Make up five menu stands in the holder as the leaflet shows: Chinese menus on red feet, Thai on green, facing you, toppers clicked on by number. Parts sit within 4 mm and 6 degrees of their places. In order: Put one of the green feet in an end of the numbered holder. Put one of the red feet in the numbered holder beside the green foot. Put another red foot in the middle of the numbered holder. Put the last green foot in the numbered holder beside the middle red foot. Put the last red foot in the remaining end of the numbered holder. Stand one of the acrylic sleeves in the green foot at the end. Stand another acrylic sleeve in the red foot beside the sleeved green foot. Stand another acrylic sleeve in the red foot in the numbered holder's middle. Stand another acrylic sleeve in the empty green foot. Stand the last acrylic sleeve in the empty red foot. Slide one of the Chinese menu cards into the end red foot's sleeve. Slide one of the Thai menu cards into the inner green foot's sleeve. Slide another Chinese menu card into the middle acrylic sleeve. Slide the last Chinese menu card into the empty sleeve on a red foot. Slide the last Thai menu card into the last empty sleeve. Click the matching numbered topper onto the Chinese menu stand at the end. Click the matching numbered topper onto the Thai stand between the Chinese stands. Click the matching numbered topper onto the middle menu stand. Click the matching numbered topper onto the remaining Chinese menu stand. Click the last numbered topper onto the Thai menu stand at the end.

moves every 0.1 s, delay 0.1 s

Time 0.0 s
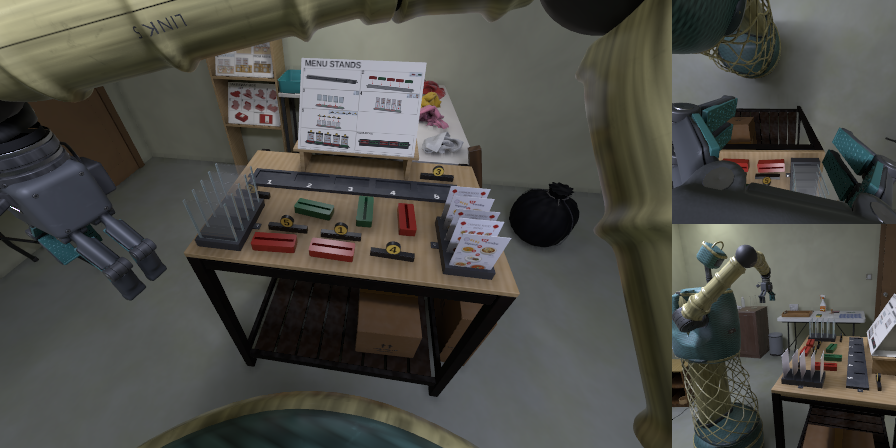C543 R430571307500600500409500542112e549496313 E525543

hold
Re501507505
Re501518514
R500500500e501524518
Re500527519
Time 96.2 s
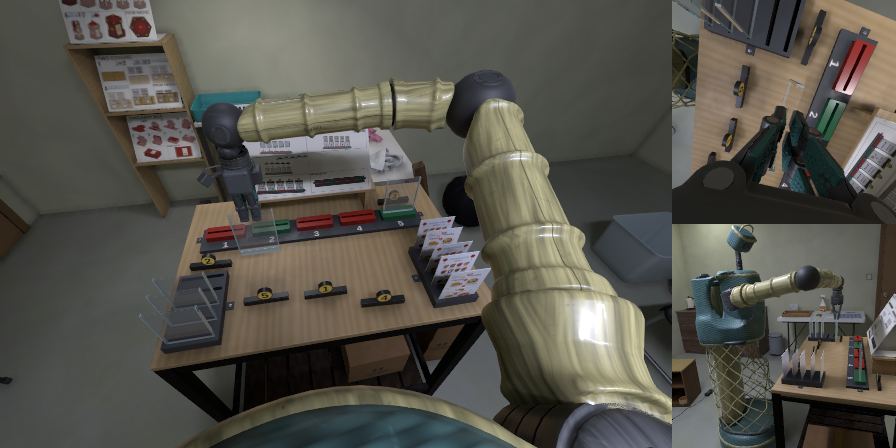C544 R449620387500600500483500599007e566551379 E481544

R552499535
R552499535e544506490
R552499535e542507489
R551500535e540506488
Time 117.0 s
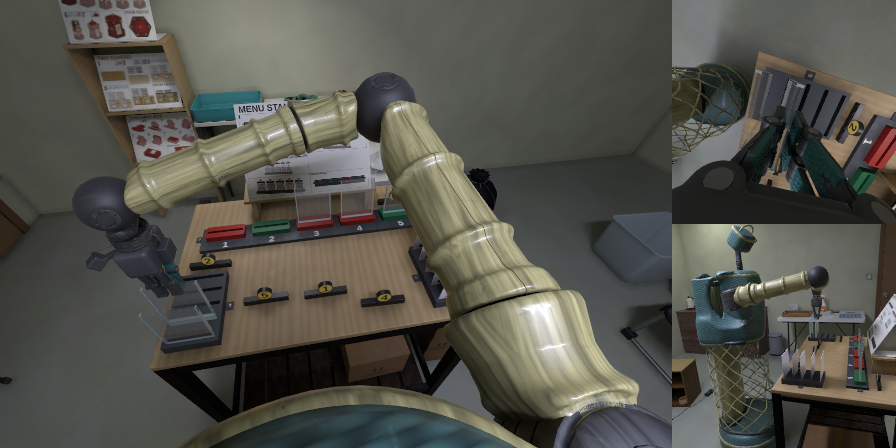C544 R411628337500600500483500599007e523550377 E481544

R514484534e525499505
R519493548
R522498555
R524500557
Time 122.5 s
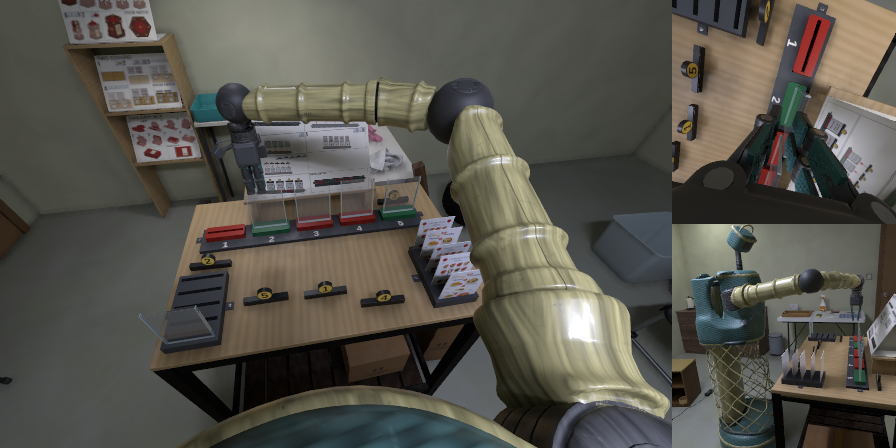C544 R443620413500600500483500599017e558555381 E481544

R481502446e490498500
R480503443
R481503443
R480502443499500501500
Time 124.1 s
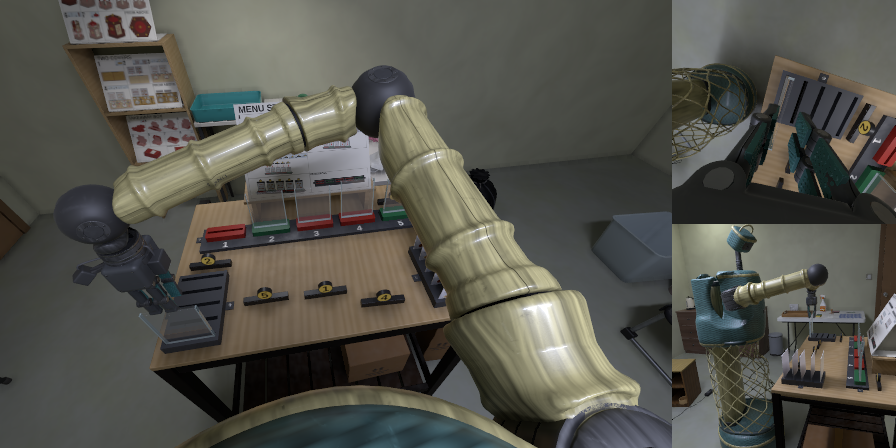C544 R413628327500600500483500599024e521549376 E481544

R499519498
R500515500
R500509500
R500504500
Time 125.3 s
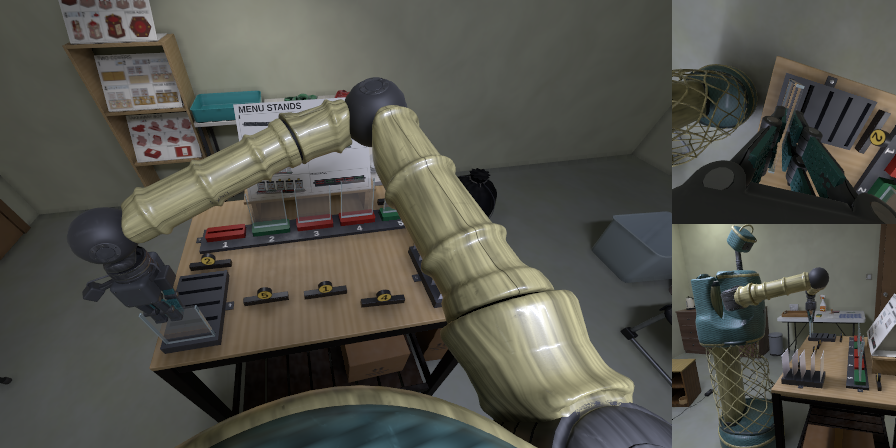C544 R413636326500600500483500599007e518553376 E481544

R500489500
R500478501e503491499
R500467502e506487499
R499467511
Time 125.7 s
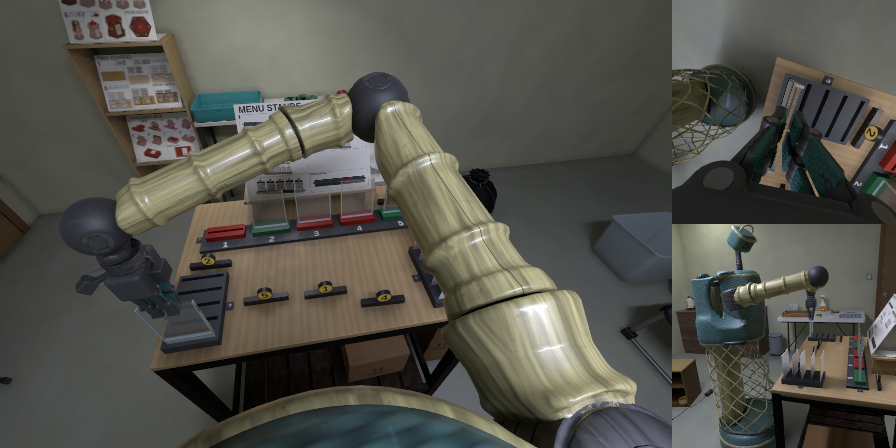C544 R413630326500600500483500599007e519551376 E481544

R499474523
R498483537
R497492551
R498497558
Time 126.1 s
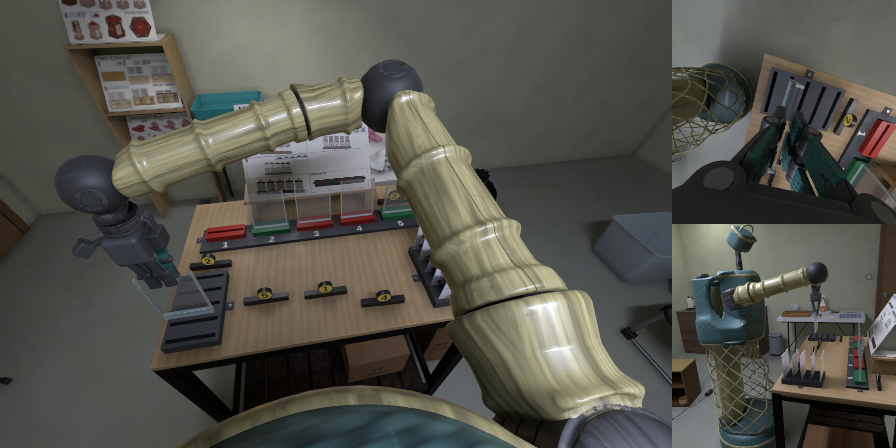C544 R412620339500600499483501599007e524546376 E481544

R498497561e512507504
R497496562e511509504
R497497562
R497498561
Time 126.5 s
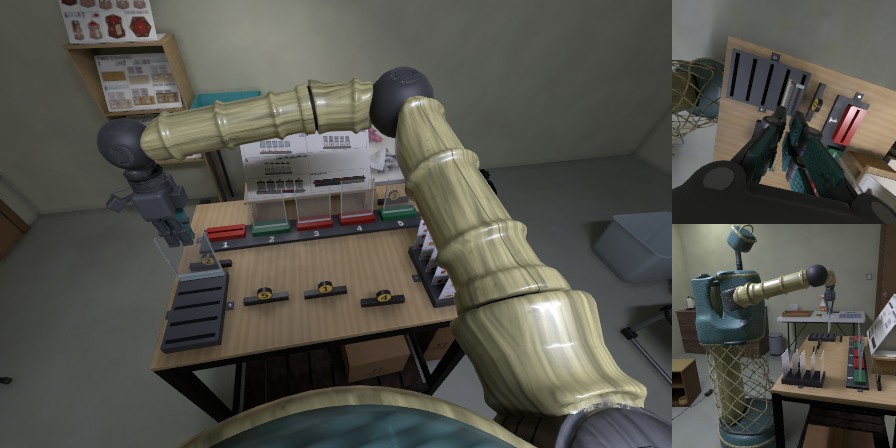C544 R411618366500600499483501599007e530550378 E481544

R497498561
R497500560
R497502557
R497503551
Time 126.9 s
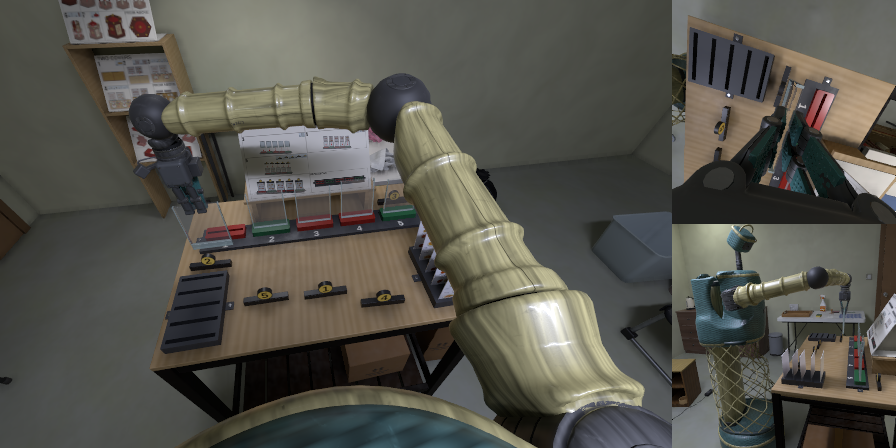C544 R410618393500600498483502599007e529552379 E481544

R498503544
R498505537
R498507531
R498510521
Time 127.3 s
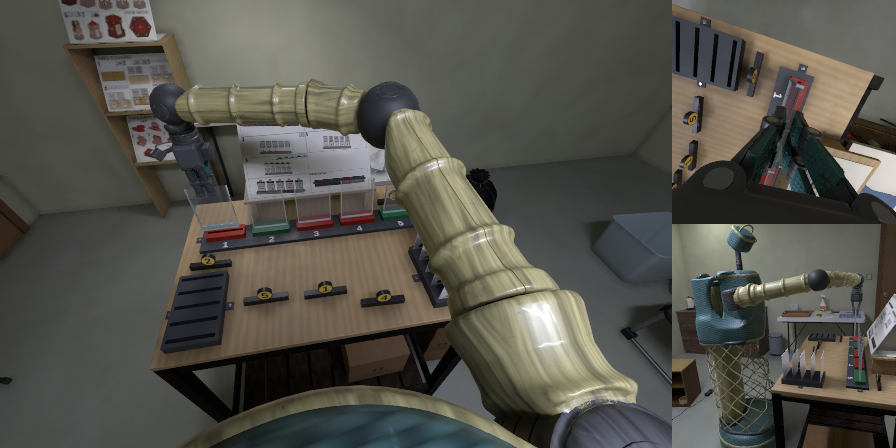C544 R410620412500600499483501599007e525556378 E481544

R499512511
R499510503
R499506500e500508501
R500503500e501506501
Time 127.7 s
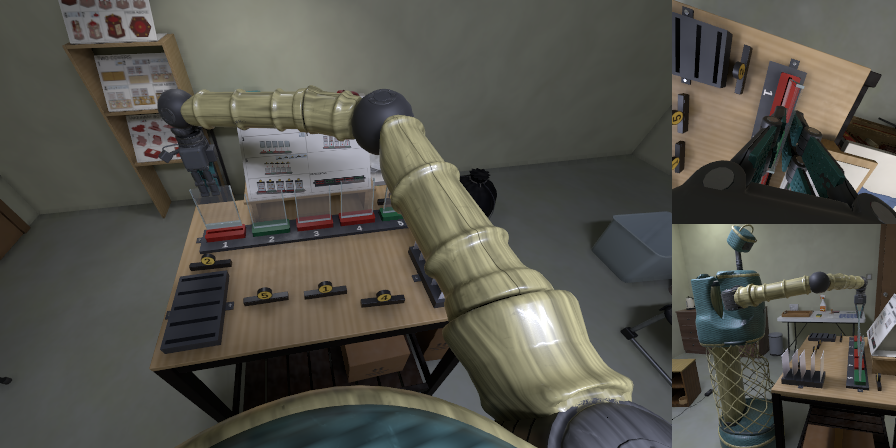C544 R409624417500600499483501599007e523559378 E481544

R500501500
hold
hold
R500500499
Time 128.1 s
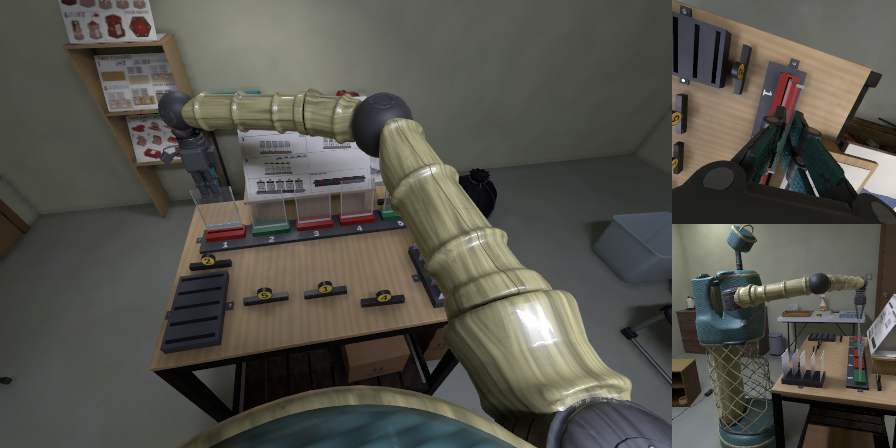C544 R409625417500600500483500599007e523560379 E481544

R499503499
R499506498501501500500
R499507498
R499507499
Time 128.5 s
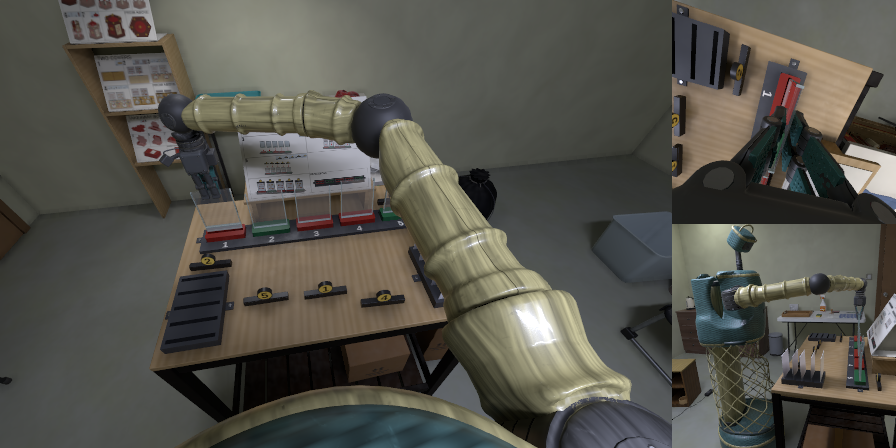C544 R409627416500600500484500599007e523561378 E481544

R500509500
R500511500
R500511500
R500508499
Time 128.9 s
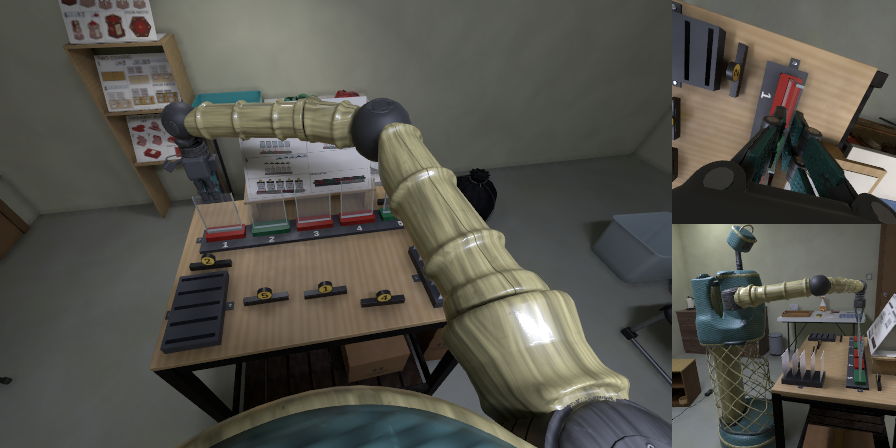C544 R409631416500600500484500599007e522563379 E481544

R500504499
hold
hold
R500501500500500500509
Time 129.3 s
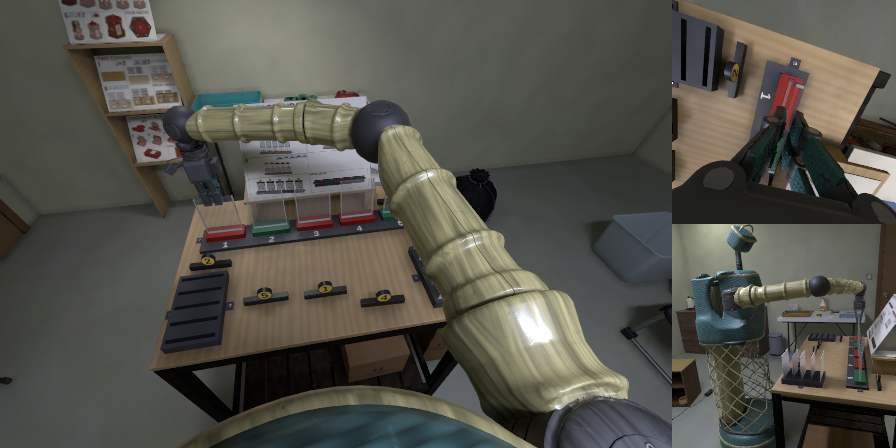C544 R409633416500600501484499599007e522564379 E481544

hold
R500501500500500500510
R500501500500500500505
hold
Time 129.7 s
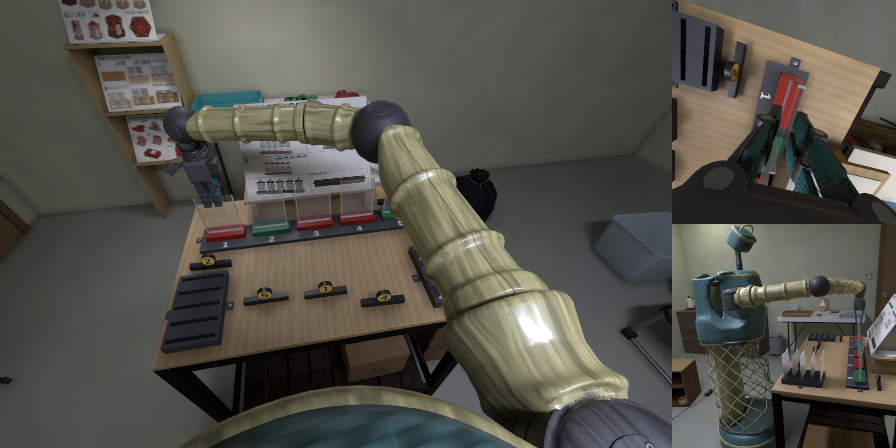C544 R409633416500600501484499599017e523564379 E481544

hold
R500496500
R499489500
R501481500500500500505
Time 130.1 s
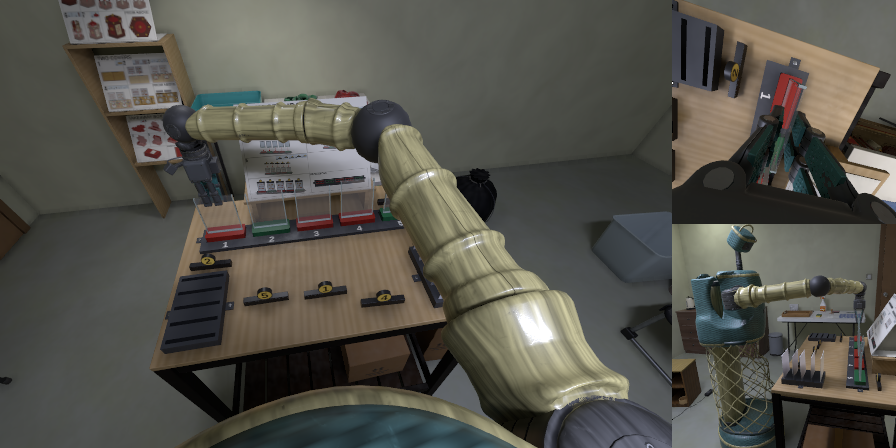C544 R409632416500600501484499599013e523564379 E481544

R505473499
R515472498
R528479497
R542489496
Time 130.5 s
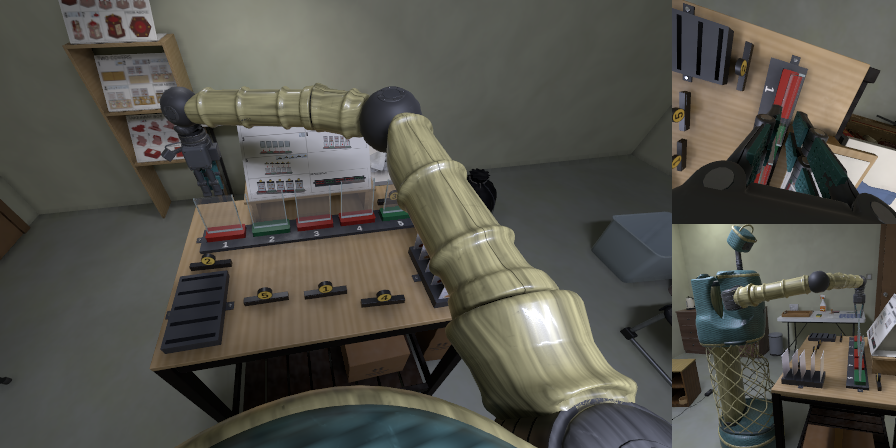C544 R414621416500600501484499599018e527558379 E481544

R554496495
R561499494
R563500493e563501501
R564501493498500499504
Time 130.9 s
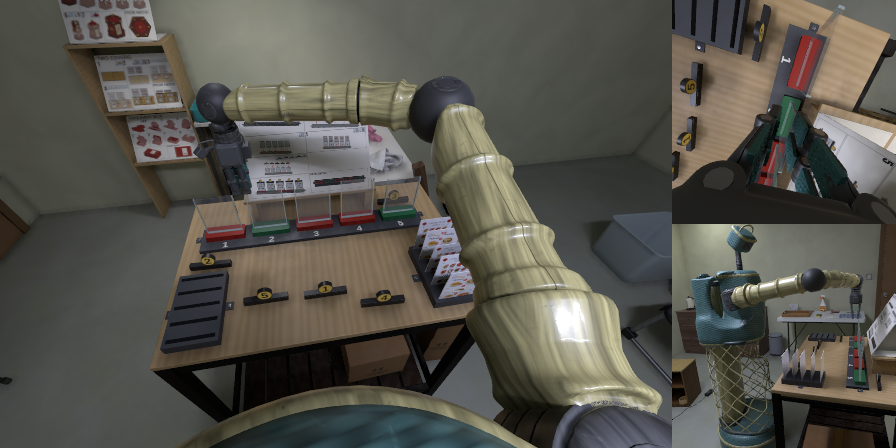C544 R438620413499600502484498599018e550554381 E481544

R564501494
R563501494499499500505
R563500494
R564500494499500499500e558505485
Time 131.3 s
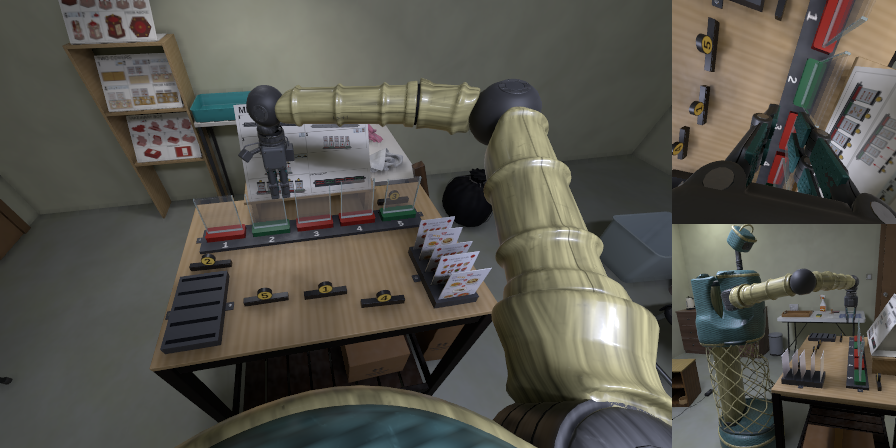C544 R466620410499600501483499599023e578554378 E481544

R563501494
R563502494499500499504
R564500493
R563500493
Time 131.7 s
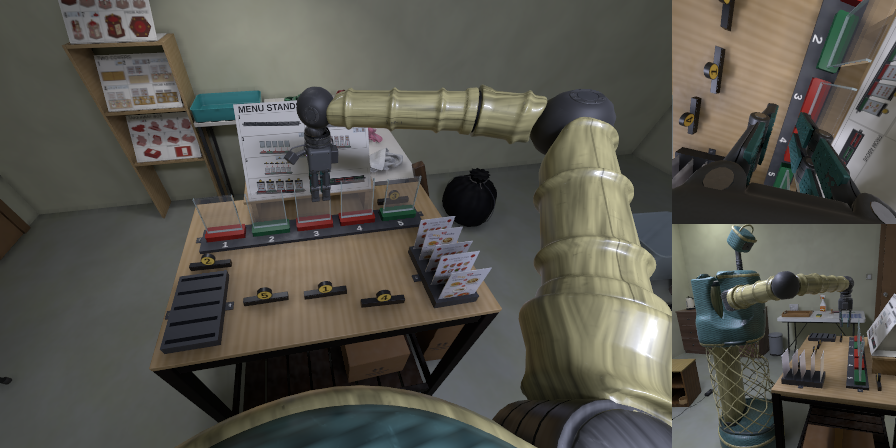C544 R494620408499600501483499599027e604556370 E481544

R563501494e554509470
R564501494499500499503e551511468
R563500494e550511465
R563500494
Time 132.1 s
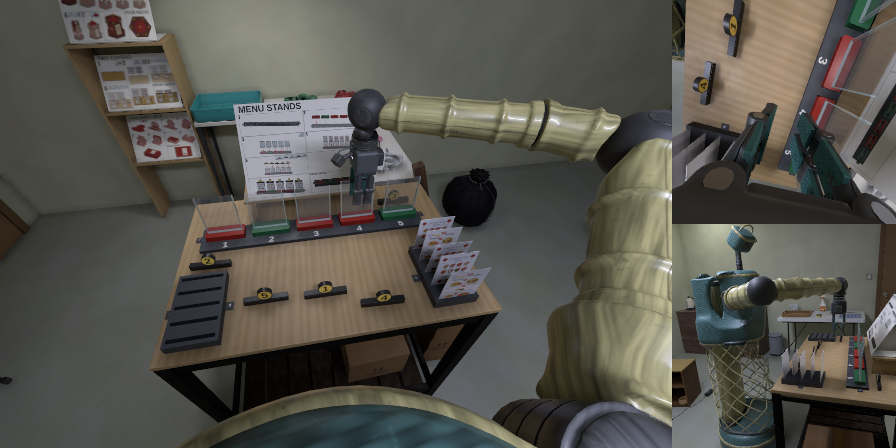C544 R522620405499600500483500599030e628559356 E481544

R563500493
R562501493
R560501494
R555500495
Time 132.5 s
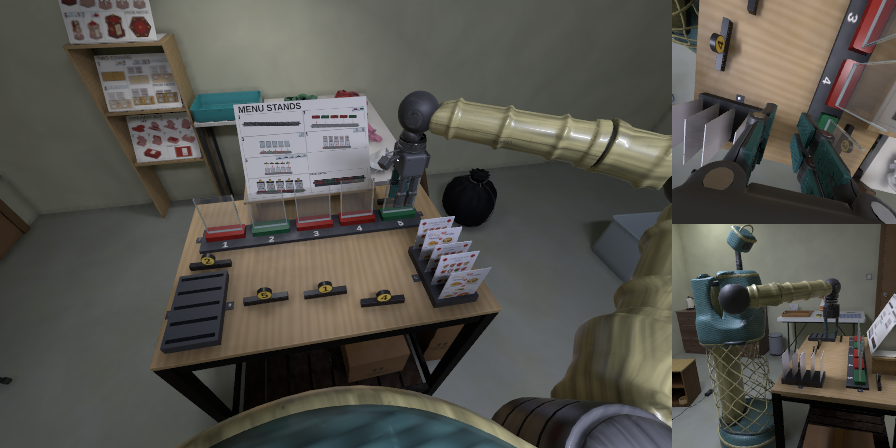C544 R549621402499600500483500599030e648564339 E481544

R549500495
R542502496
R535504497
R525507498
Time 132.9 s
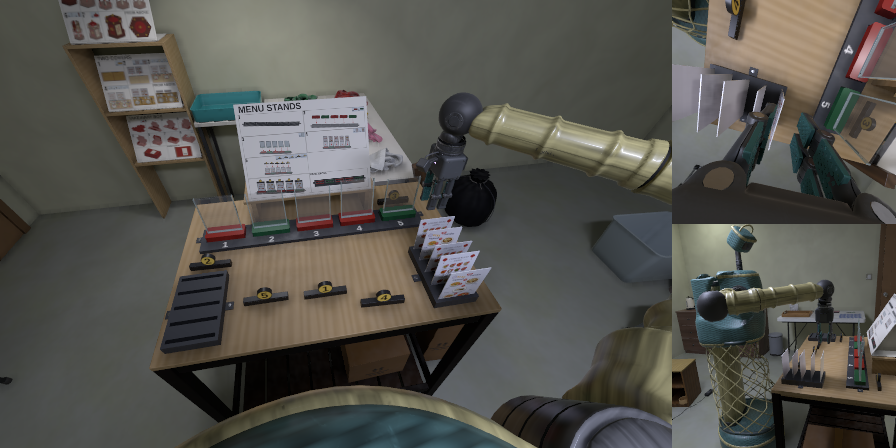C544 R570621400499600500483500599030e660569324 E481544

R514510498
R506510499
R502507499
R500503499
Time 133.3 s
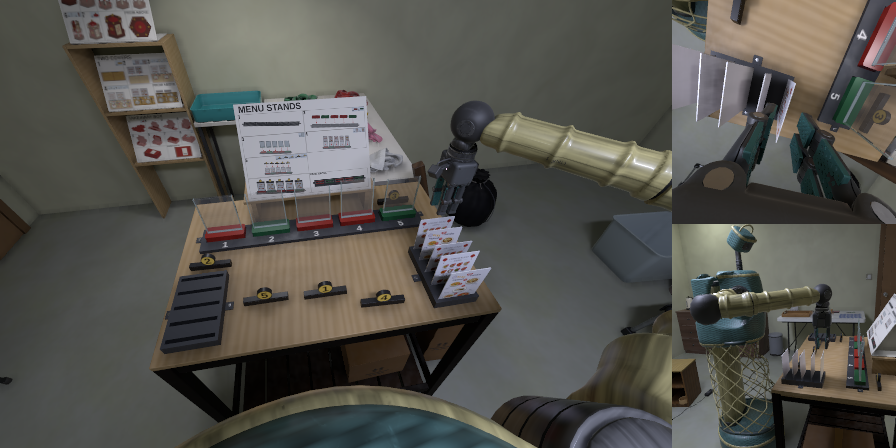C544 R576625399500600500483500599030e664571318 E481544

hold
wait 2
R499499500
R498499500
hold
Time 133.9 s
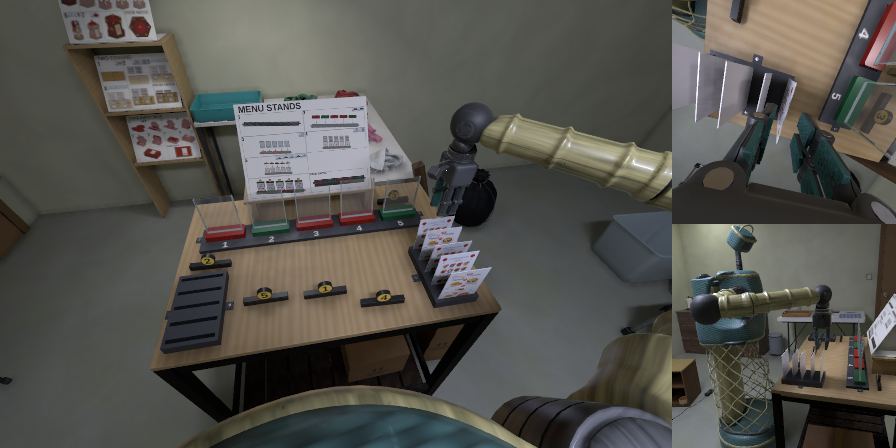C544 R576626399500600500483500599030e664571318 E481544

hold
hold
R498506499500500500496
R497513499500500500494
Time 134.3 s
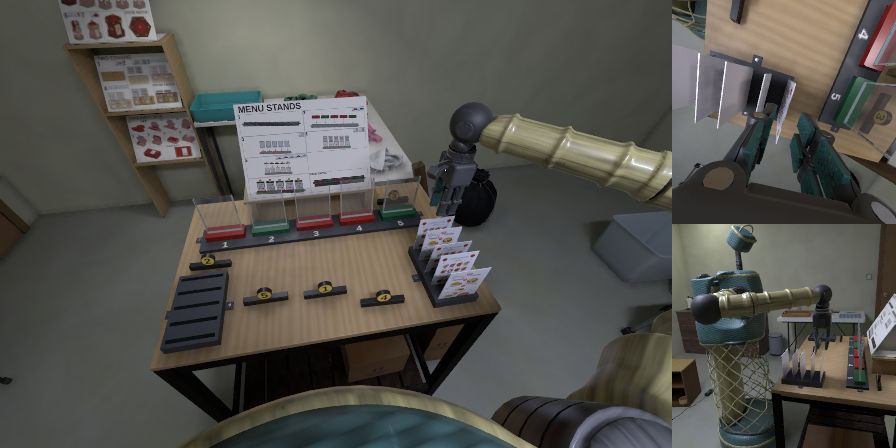C544 R575626399500600500483500599030e664571318 E481544

R497520499
R498522499
R499517499
R500509499
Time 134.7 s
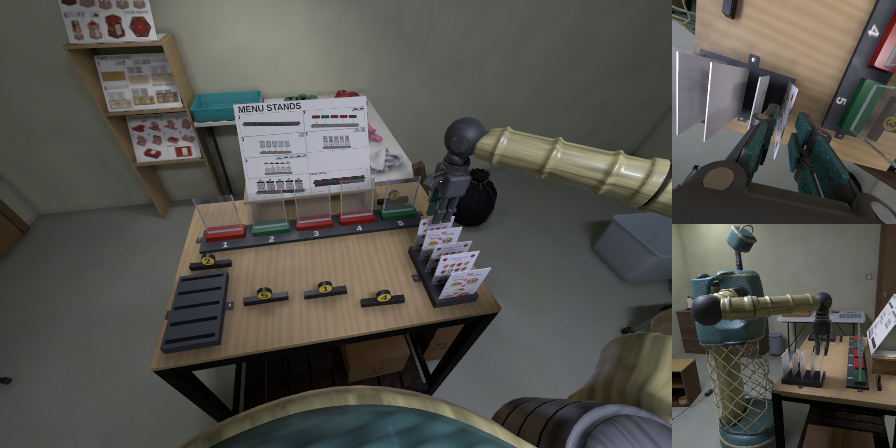C544 R575635399500600500483500599024e663572319 E481544

R499503500
hold
hold
hold
R500499499500500500476
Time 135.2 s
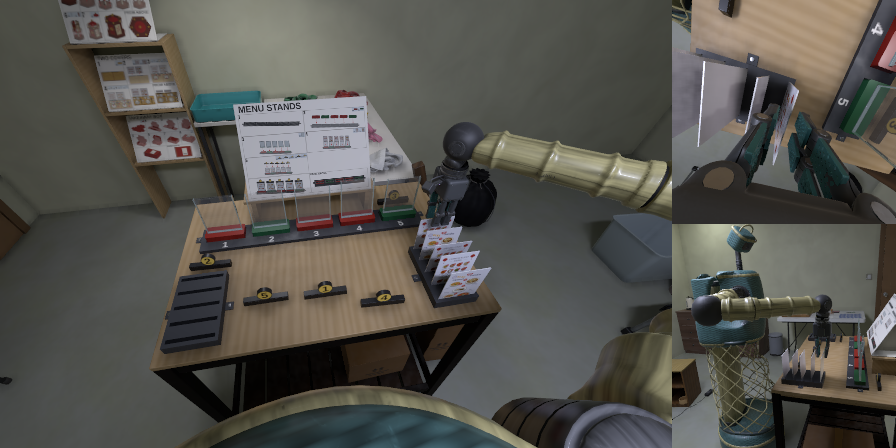C544 R575636399500600500483500599024e663572319 E481544

hold
hold
R499500500
hold
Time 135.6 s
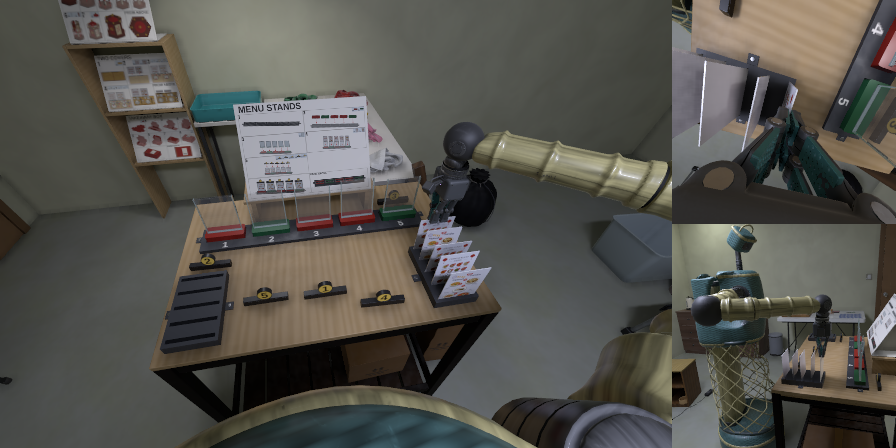C544 R575636399500600500483500599001e663572319 E481544

hold
R499496500
R499490500
R499480499
R497469499
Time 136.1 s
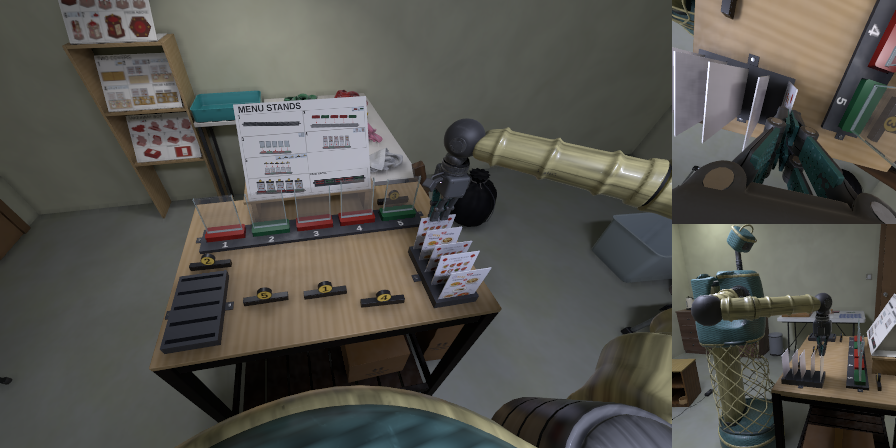C544 R574633399500600500483500599001e663572319 E481544

R490465500e496496507
R478469502
R464476504
R451482506
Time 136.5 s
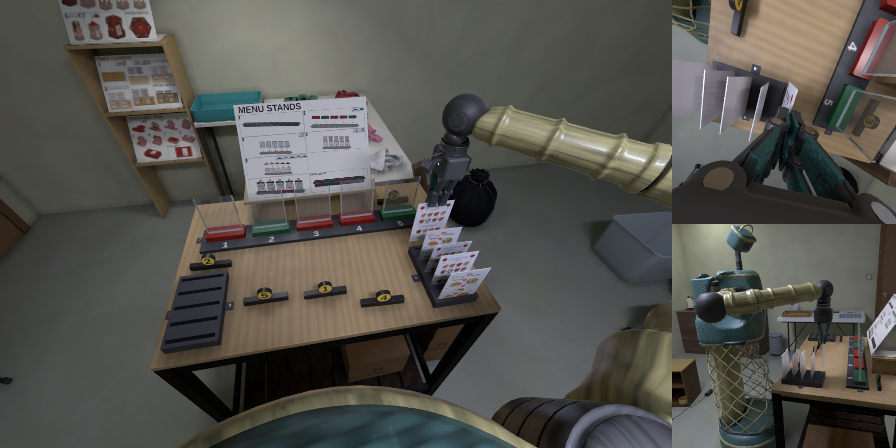C544 R570621400500600500483500599001e661570322 E481544

R443486505
R440487505
R440486505
R441486506e460485537
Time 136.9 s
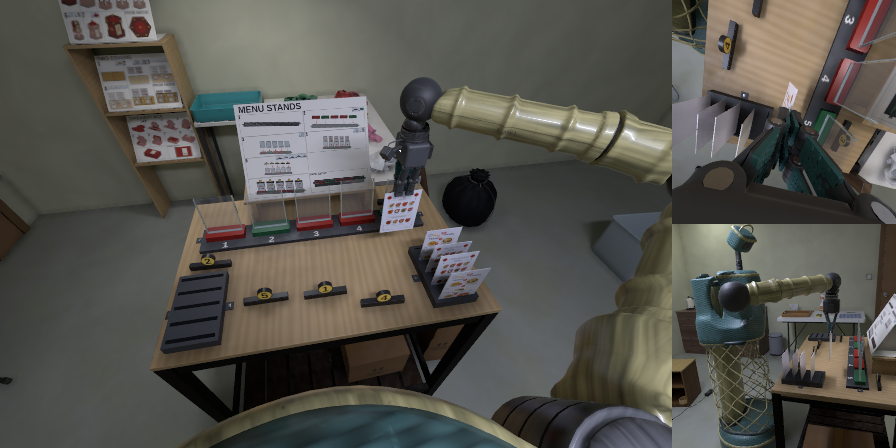C544 R543613402501600499483501599001e648562339 E481544

R440487505e459488535
R440487505e457487533
R440487506e455486531
R441487506e454485528
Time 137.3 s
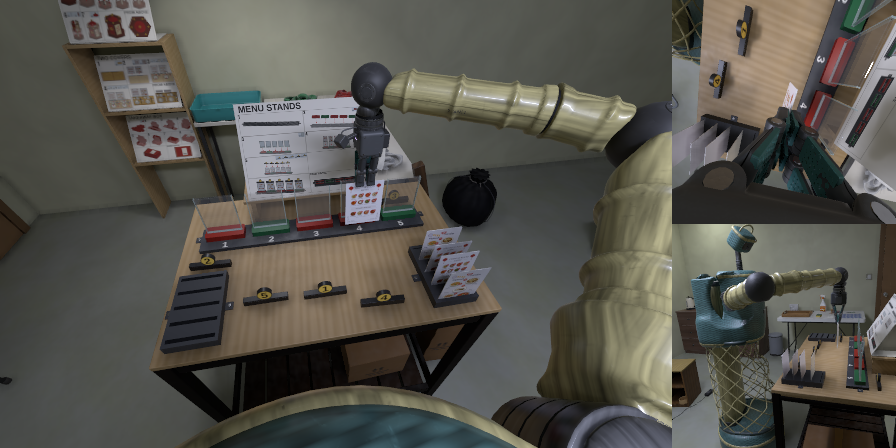C544 R520608405500600499483501599001e629555355 E481544

R441487505e452487526
R441486505
R441487506
R441487506
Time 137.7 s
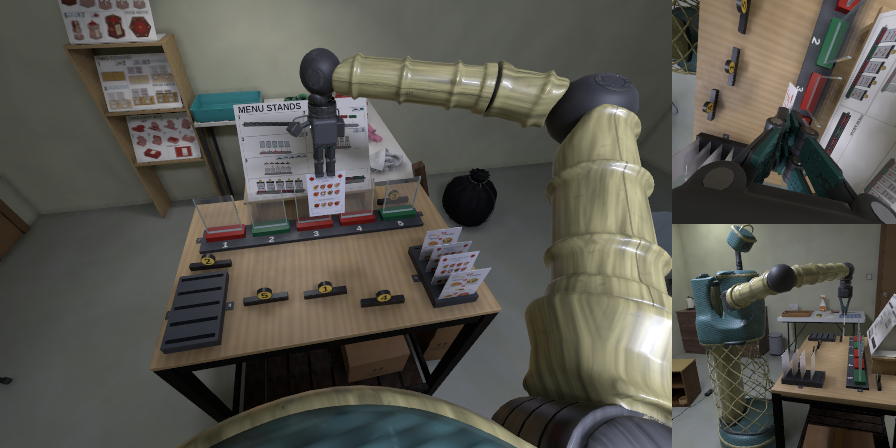C544 R491602408500600499483501599001e606549367 E481544

R441487505
R441487505e446492514
R441487506e444494512
R441487506e444492508
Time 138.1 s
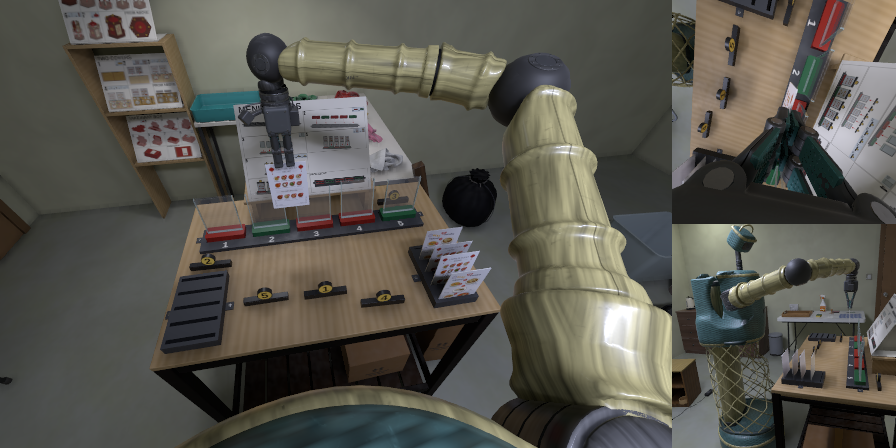C544 R465596411500600499483501599001e582544375 E481544

R441486506e443492505
R441486506e442494503
R443488506e443495500
R447490506e446495497
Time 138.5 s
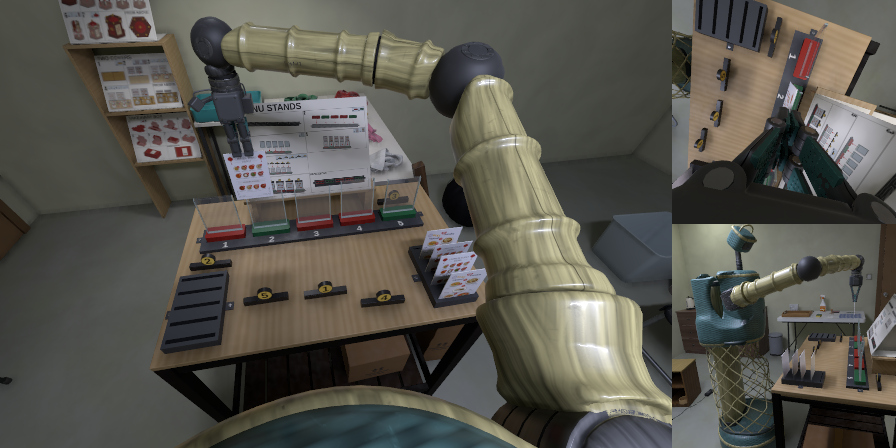C544 R438590413500600499483501599001e555541378 E481544

R452490505e449498496
R457491505502501501500
R463495504
R469498504
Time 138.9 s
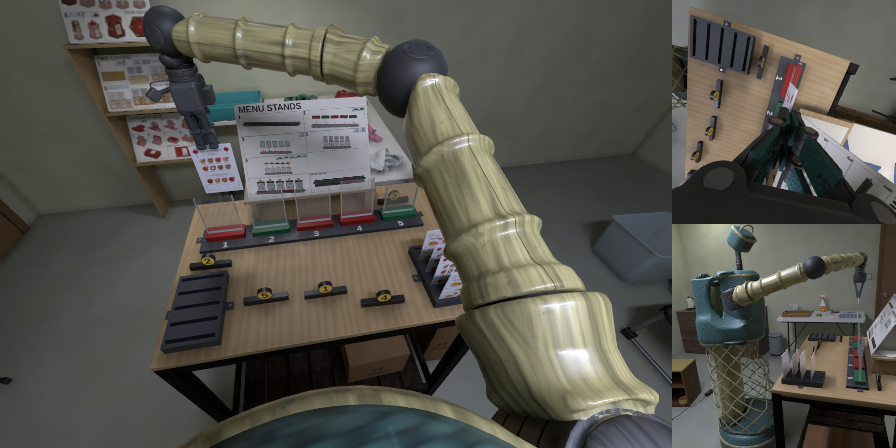C544 R418586415500600499484501599001e532539376 E481544

R478503503
R489509502
R497510502
R500506501500500500500
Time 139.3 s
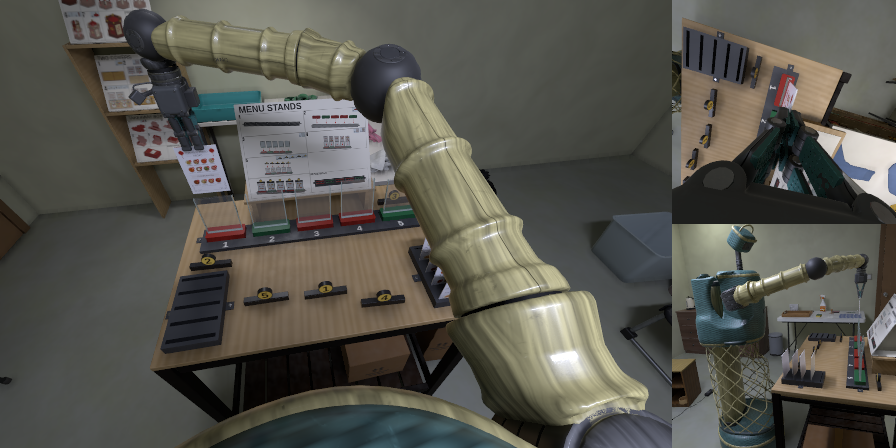C544 R409588416500600500484500599001e522541374 E481544

R500503500
hold
hold
hold
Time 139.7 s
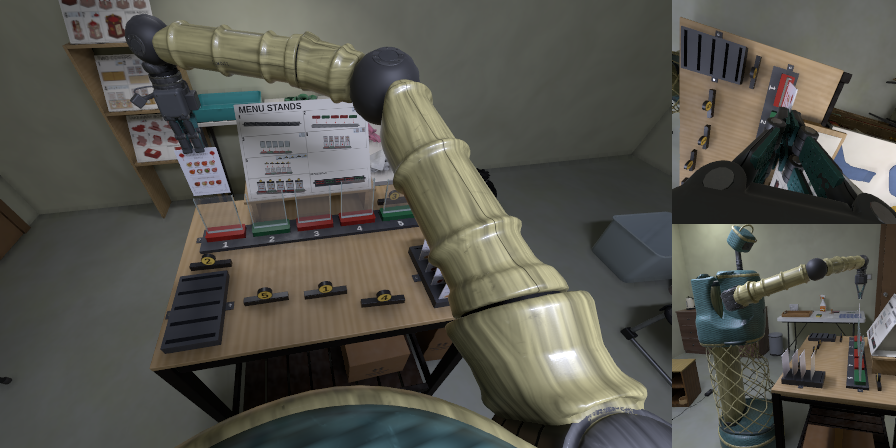C544 R409590416500600500484500599001e521542374 E481544

hold
hold
R501500500
hold
hold
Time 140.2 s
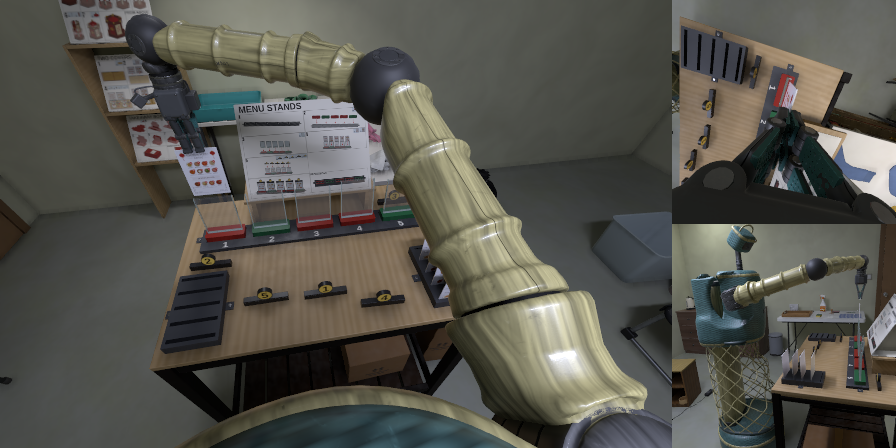C544 R409590417500600500484500599001e521542374 E481544

R500500499
hold
hold
R498503499
R496506498
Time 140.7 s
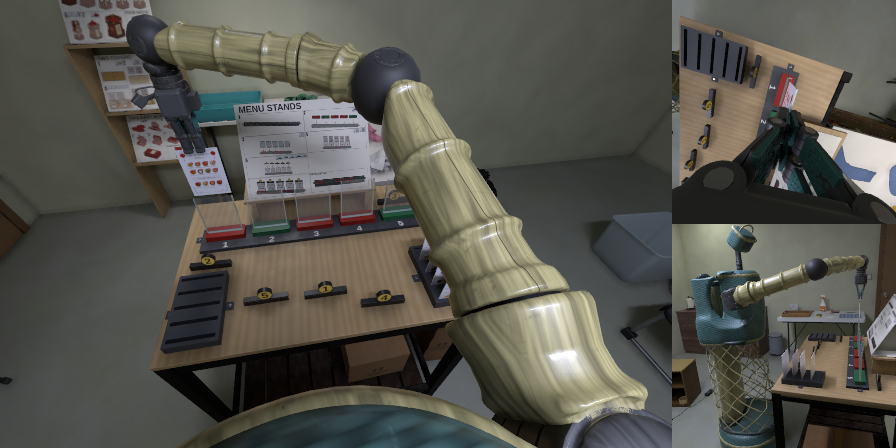C544 R410590416500600500484500599001e522542374 E481544

R497506499500499500500
R499505500
R501507500
R501508499
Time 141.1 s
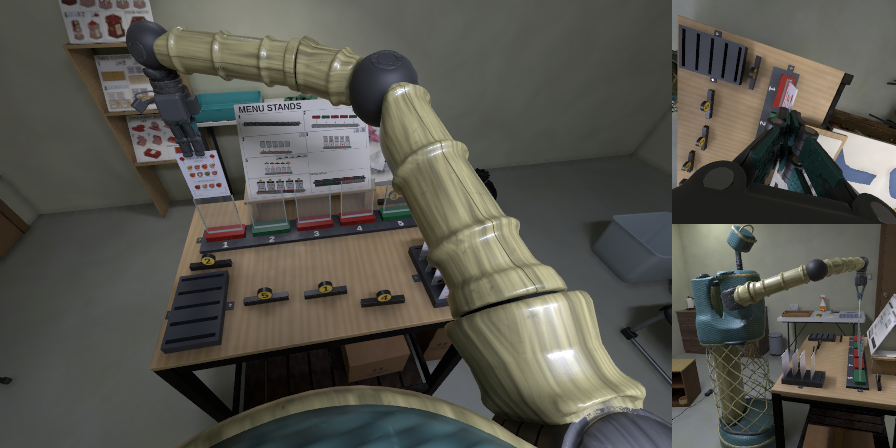C544 R409592416500600500483500599001e521543374 E481544

hold
hold
hold
hold
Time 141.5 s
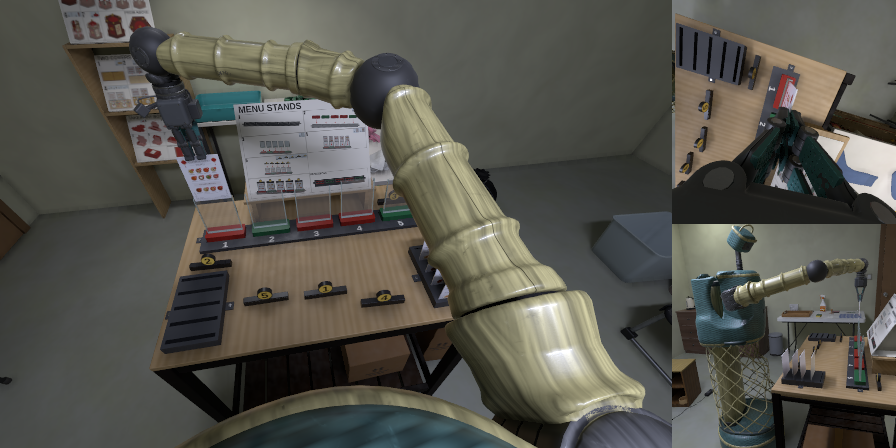C544 R409595416500600500483500599001e521544375 E481544

R500507500
R499516500
R499529500
R500539500
